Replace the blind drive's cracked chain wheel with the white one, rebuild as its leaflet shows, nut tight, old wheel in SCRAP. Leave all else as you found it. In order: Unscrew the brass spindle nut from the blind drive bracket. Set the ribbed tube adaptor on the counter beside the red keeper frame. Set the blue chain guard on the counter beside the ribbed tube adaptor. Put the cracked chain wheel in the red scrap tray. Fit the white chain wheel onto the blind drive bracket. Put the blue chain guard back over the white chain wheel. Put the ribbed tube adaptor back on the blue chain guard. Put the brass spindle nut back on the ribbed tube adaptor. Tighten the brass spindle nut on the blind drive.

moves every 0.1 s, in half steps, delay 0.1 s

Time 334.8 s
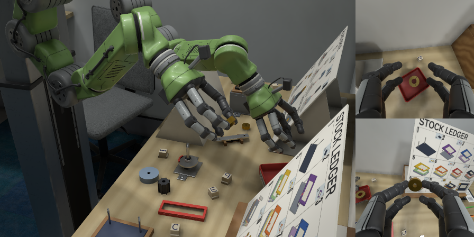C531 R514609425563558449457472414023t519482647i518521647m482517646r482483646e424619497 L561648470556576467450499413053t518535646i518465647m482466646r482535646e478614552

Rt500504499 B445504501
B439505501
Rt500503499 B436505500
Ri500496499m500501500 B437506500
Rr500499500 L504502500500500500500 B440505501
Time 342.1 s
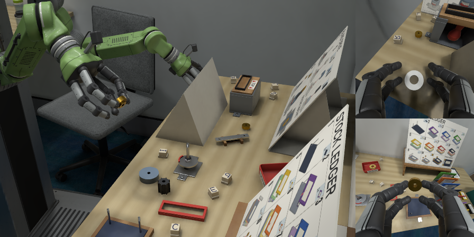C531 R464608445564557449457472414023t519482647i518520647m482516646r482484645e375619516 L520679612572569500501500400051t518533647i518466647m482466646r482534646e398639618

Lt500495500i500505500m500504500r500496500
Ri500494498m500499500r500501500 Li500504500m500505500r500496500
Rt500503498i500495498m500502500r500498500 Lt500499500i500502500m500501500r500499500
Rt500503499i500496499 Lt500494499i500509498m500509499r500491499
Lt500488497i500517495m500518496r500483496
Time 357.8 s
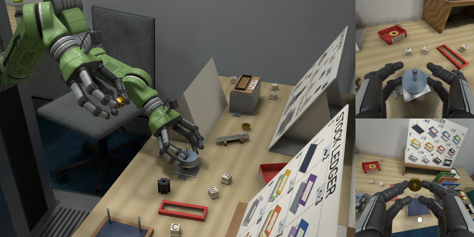C531 R464608445564557449457472414022t519482647i518520647m482515646r482484646e375619516 L503672490559558444431500428047t518532646i518468647m482467647r482533647e418629586

hold
Rt500502499 Lt500503501i500497500m500511498r500490498
Rm500501500r500499500 Lt500508500i500491500m500504498r500496498
Lt500510500i500489500m500499499r500500499
Lm500498499r500502499
Rt500505498i500494498m500498499r500502499 Lt500504500m500497500r500503500
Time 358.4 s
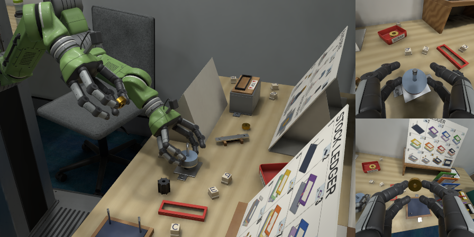C531 R464608445564557449457472414023t519481647i518521647m482517646r482483646e375619516 L503672490559558444431500428067t518542646i518459647m482466646r482534646e418629586

Rt500506498i500492498m500496499r500504499 Lm500496500r500504500
Rt500506498i500491497m500495498r500505498 Lm500493500r500506500
Rt500507498i500490497m500494498r500506498 Lr500506500
Rm500497499r500503499 L497496503m500495500
Rt500506498i500492498m500500501r500500501 L489482511r500503501
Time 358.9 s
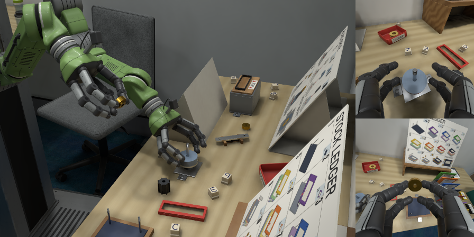C531 R464608445564557449457472414021t519482647i518520646m482511644r482489644e375619516 L503672490559558444431500428070t518543646i518457647m482458646r482541646e418629586

Rt500504499i500494499m500503501r500497501 L478464520t500498500i500502500m500503501r500497501
Ri500495499m500504501r500496501 L467450520t500492500i500508500m500509501r500491500
Rt500503499 L461446516t500495500i500503500m500503500r500497500e477514518
Ri500496499m500503501r500497501 L463458500t500494499i500508499m500508499r500493499e485508506
Rt500503499 L469478483t500499500i500502500m500502500r500498500e492500492
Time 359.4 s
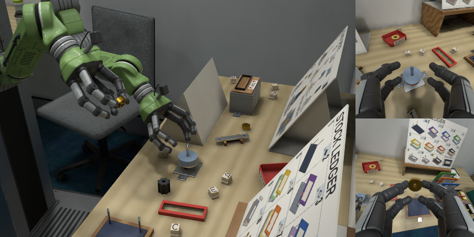C531 R463608445564557449457472414022t519482647i518520647m482515645r482485645e376619515 L495661493559558443431500428058t518537646i518463647m482464646r482536647e413632591

L476494462t500495500i500505500m500505500r500495500e499492477
Rt500502499m500501500r500499500 L477512451i500504500
Ri500497499m500501500r500499500 L477518445t500498500m500504500r500496500
L476520443t500491498i500514497m500514497r500486497
Rt500505499i500494498m500498499r500502499 L479520444t500498500i500503500m500503500r500497500
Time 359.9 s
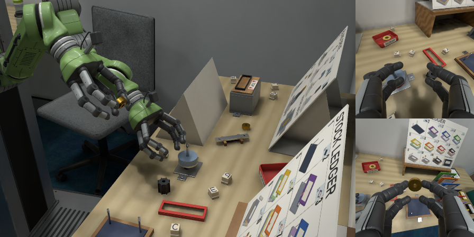C531 R464608445564557449457472414023t519481647i518520647m482517646r482483646e376619515 L489664480559558444431500428043t518530646i518471646m482472646r482528646e414629582

Rt500507498i500490497m500494498r500506498 L479522444t500501501i500498501m500497501r500503501
Rt500508498i500489497m500493498r500507498 L481518449
Rt500506498i500491497m500496499r500504499 L482514458
Rt500505498i500493498m500501500r500499500 L490508476
Rt500504498i500494498m500503501r500497501
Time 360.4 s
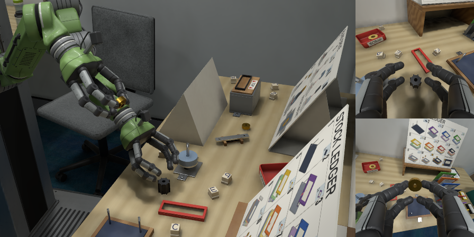C531 R464608445564557449457472414022t519482647i518520647m482511644r482489644e376619515 L486669468559558444431500427046t518531647i518469647m482469647r482531647e415624572

Rt500503499i500495499m500504502r500496502
Ri500496499m500504501r500496501
Rr500497501
Rt500503499i500497499
L498498501
Rt500504499i500495499r500501500
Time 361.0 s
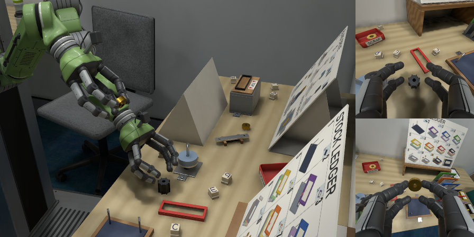C531 R464608445564557449457472414023t519482647i518520647m482516646r482484646e376619515 L486669468559558444431500428046t518531647i518469647m482469647r482531647e415624572

Rt500505499i500493498m500498500r500502499
L501510502
Rt500504499i500494498 L504526498
Ri500495498m500501500r500499500 L506532498
Rt500503499i500496499 L503528497499500498500t500497500i500502500m500503500r500497500
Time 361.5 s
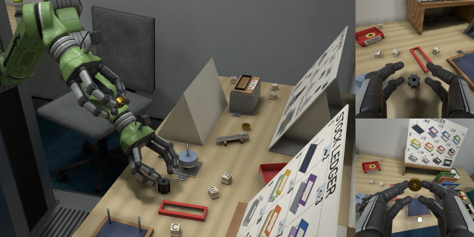C531 R464608445564557449457472414022t519482647i518520647m482514646r482485645e376619515 L486672467559558444431500428046t518531647i518469647m482469647r482531647e416623571

Rr500498501 L502518499t500492500i500508500m500508500r500494500
Rm500502501 Lt500495500i500510500m500505500
Rt500502499i500496499 L499498503t500494500i500505500m500506500r500494500
Rr500499500 Lt500495500i500504500m500505500r500494500
Lt500496499i500505499m500506499r500494499
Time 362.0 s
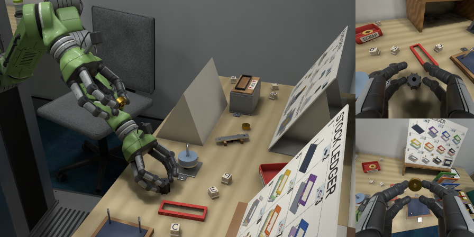C531 R464608445564557449457472414023t519482647i518521647m482517646r482483646e376619515 L487676467560557444431500428030t518523647i518477647m482476647r482524647e416623570

Ri500497499 Lt500491496i500515495m500514495r500486495
Lt500499500i500501500m500502500r500498500
Rt500503499i500496499m500499500 Lm500502500r500498500
Rt500504499i500495499m500499499r500501500
L499498503i500497501
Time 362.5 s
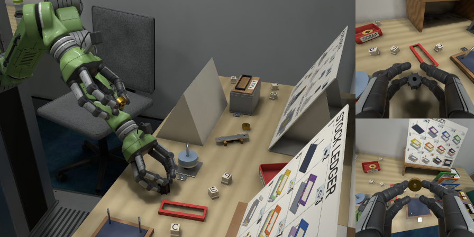C531 R464608445564557449457472414023t519482647i518521647m482517646r482483646e376619515 L487676466560557444431500428021t518519646i518482646m482478647r482522647e416623570

Lm500504499r500496499
Rt500503499 L499488503
Rm500501500 L500468504r500495499
Ri500496499r500499500 L508448514m500505499
Rt500502499 L520438533r500495499
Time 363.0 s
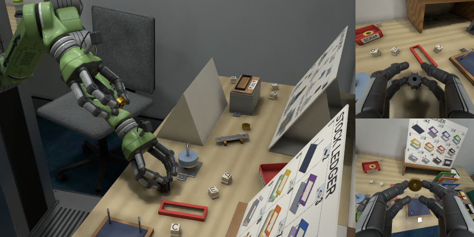C531 R464608445564557449457472414022t519482647i518520647m482516646r482484646e376619515 L487672467560557443431500428023t518520647i518480647m482478647r482522647e416624572

Rm500501501 L534438551r500495499
Rt500503499m500500501 L543442562m500506499r500494499
Rt500506498i500492497m500496499r500504499 L547444565
Ri500491497m500494498r500505498 L545444566r500494498
Rm500496499r500504499 L540452559m500507498
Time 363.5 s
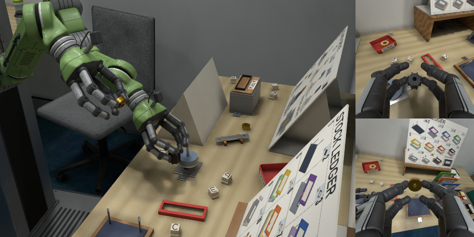C531 R464608445564557449457472414022t519482647i518520647m482515646r482485645e376619515 L497656481559557443431500428023t518520647i518480647m482478647r482522647e417627582

Rt500505499i500494498m500499500r500501500 L533464549r500493498
Rt500504499i500495499m500502501r500498501 L523482534
Rm500503501 L512504519r500493498
Rt500503499i500496499r500497501 L504512509m500508497
Rm500503500 L500508504
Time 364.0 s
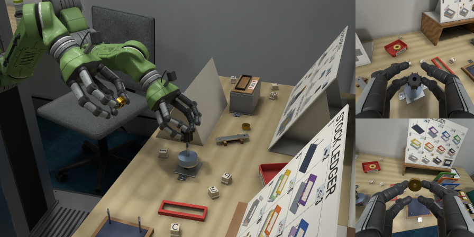C531 R464608445564557449457472414022t519482647i518520647m482514646r482485645e376619515 L503652490559557443431500428023t518520647i518480647m482478647r482522647e419628586

Ri500496499m500502500 Lr500492497
Ri500497499r500498500
Lm500508497
Rt500502499m500501500 Lr500491498
Rt500503499i500496499r500501500 Lm500509498
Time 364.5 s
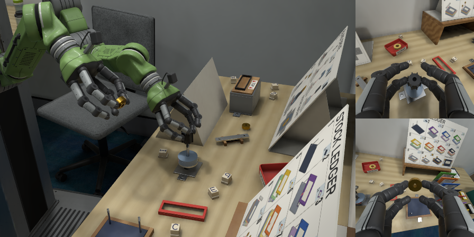C531 R464608445564557449457472414023t519482647i518521647m482517646r482483646e376619515 L503653490560557444431500428023t518520647i518480647m482478646r482522647e418628586

Rt500504498i500494498m500498499r500503499 Lm500509498
Rt500507498i500490497m500494498r500506498
Rt500507498i500489497m500493498r500506498 L499502503m500510497
Rt500508497i500488496m500494498r500506498 L501510502r500490497
Rt500507498i500490497m500498500r500502500 L501518502501498502500
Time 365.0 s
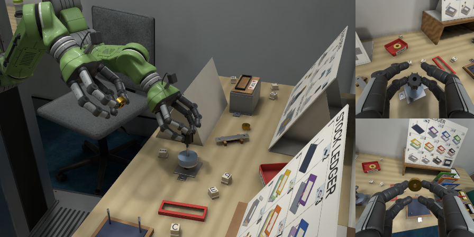C531 R464608445564557449457472414021t519482647i518520647m482512644r482488644e376619515 L503653490560557444431500428023t518520647i518480647m482479647r482522647e419628586

Rt500505499i500492498m500502501r500499501 L499522503
Rt500504499i500494499m500504502r500496502 L499528503500500500500m500511497
Ri500495498m500504501r500496501 L499536503r500489497
Rt500504499i500496499m500504501r500496501 L499538503
Rt500503499r500497501 L497532503
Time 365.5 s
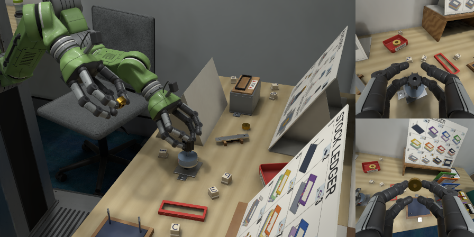C531 R464608445564557449457472414022t519482647i518520647m482514645r482486645e376619515 L503661490559558444431500427023t518520647i518480647m482479647r482522647e418629586

Ri500496499m500502501r500497501 L499518503m500511497r500489496
Lr500488496
Ri500497499m500501500
Rt500502499m500501500 Lm500512497
hold
Rr500499500 Lt500501500i500499500
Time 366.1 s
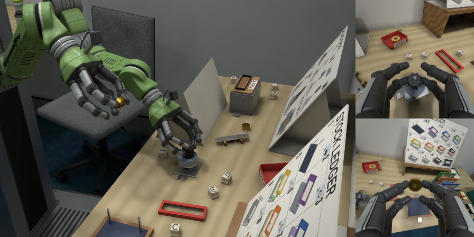C531 R464608445564557449457472414023t519482647i518521647m482517646r482483646e376619515 L503665490560558444431500427023t518520647i518480647m482479647r482521647e418629586

Lt500507500i500493500m500506497r500494497
Rt500503499i500496499r500501500 Lt500512500i500488500m500499498r500501498
Rt500504498i500494498m500498499r500502499 Lt500513500i500487500m500493498r500507498
Rt500505498i500493498m500497499r500503499 Lm500491499r500508499
Li500495500m500490500r500509500
Rt500507498i500489497m500495498r500506498 Lm500492501r500508501
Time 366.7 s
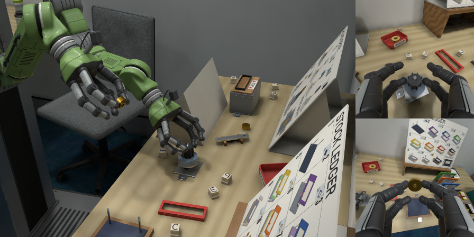C531 R464608445564557449457472414022t519482647i518520647m482515645r482485645e376619515 L503665490560558444431500427052t518534647i518467647m482472645r482528645e418629586

Rt500508498i500488496m500494498r500506498 Lr500505502
Lm500497501r500503501
R504504509502498506500t500507498i500491497m500499500r500501500
R511514521504498514500t500505498i500493498m500503501r500497501
R522526536505496522500t500504499i500494499m500505502r500495502
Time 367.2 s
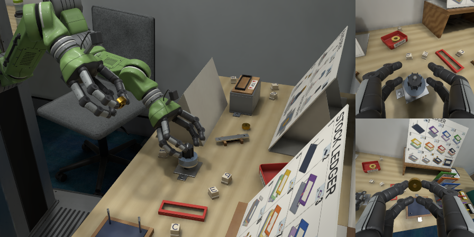C531 R464609446563560450458471414021t519482647i518520647m482510644r482490644e377618515 L503665490560558444431500427053t518535647i518465647m482465646r482535646e418629586

R530538546508492529500i500495499m500505502
R535542553511490532500t500503499i500496499r500496501
R536544554512490534500m500503501 Li500499500r500501500
R536544554512488534500 L487490510t500503500i500497500m500497500r500503500
R536544554515488535500t500503499i500497499r500498500 L473474524
